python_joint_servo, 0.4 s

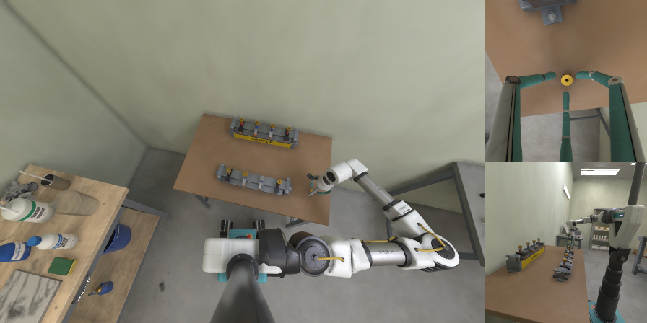R joints 103 94 -116 120 -98 78 -102, 328 -407 31, 0 0 -100, 63 -78 0, 48, tips 0 -31 200, 26 15 200, -26 15 199. Torso joints 378. Base. Camera 55 -11 1031, 41 1 -91, 2 -100 -1
arm.servo_j([1.802, 1.640, -2.029, 2.089, -1.716, 1.360, -1.781])
arm.gripper.move(0.048)
arm.move_thumb(0.000, -0.031, 0.200)
arm.move_index(0.026, 0.015, 0.200)
arm.move_middle(-0.026, 0.015, 0.199)
torso.move(0.378)
base.move(0.000, 0.000, 0.000)

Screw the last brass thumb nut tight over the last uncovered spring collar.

arm.servo_j([1.794, 1.638, -2.035, 2.082, -1.716, 1.347, -1.791])
arm.gripper.move(0.046)
arm.move_thumb(0.000, -0.028, 0.200)
arm.move_index(0.024, 0.013, 0.200)
arm.move_middle(-0.024, 0.014, 0.199)
